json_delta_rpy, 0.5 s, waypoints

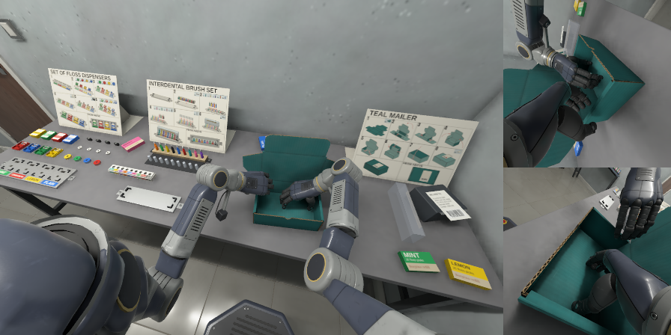R 519 -29 16, 1 1 -100, -18 98 1, 80, tips 16 -1 124, 21 94 125, 5 93 124, -12 94 122, -27 94 107. L 505 126 86, 55 11 -83, -19 98 0, 37, tips 14 -22 124, 21 -73 125, 4 -74 125, -12 -74 122, -28 -75 109. Base. Camera 104 24 661, 64 20 -74, 30 -96 0

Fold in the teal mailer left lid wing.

{"right": {"position": {"x": -1.4, "y": -1.3, "z": -14.4}, "rotation": {"roll": -0.4, "pitch": 0.5, "yaw": 0.0}, "grip": 0.81, "thumb": {"thumb_x": -0.9, "thumb_y": 1.5, "thumb_z": 0.0}, "index": {"index_x": -0.1, "index_y": -1.4, "index_z": 0.3}, "middle": {"middle_x": -1.1, "middle_y": 0.5, "middle_z": 1.2}, "ring": {"ring_x": 0.0, "ring_y": 0.2, "ring_z": 0.0}, "little": {"little_x": -0.1, "little_y": 0.9, "little_z": 0.0}}, "left": {"position": {"x": -13.3, "y": 12.6, "z": 65.2}, "rotation": {"roll": -2.5, "pitch": 13.4, "yaw": 9.0}, "grip": 0.44, "thumb": {"thumb_x": 0.7, "thumb_y": 3.2, "thumb_z": 0.2}, "index": {"index_x": 0.0, "index_y": -1.6, "index_z": 0.0}, "middle": {"middle_x": 0.0, "middle_y": -2.2, "middle_z": 0.1}, "ring": {"ring_x": 0.0, "ring_y": -2.6, "ring_z": 0.4}, "little": {"little_x": 0.6, "little_y": -2.7, "little_z": -0.1}}, "base": {"forward": 0.1, "left": -0.1, "turn_left": 0.0}}
